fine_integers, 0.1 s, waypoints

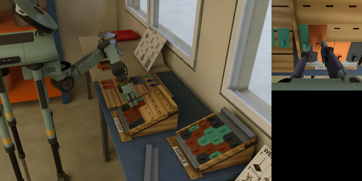R 597 -238 92, 33 -2 -94, -6 -100 0, 26. Base. Camera 169 -1491 942, 29 81 -50, 94 -34 0
59735,-23819,9173,30834,-870,5291,2645,0,0,0

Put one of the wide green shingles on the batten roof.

61109,-14492,11201,31272,-898,2513,2644,-25,-3,2
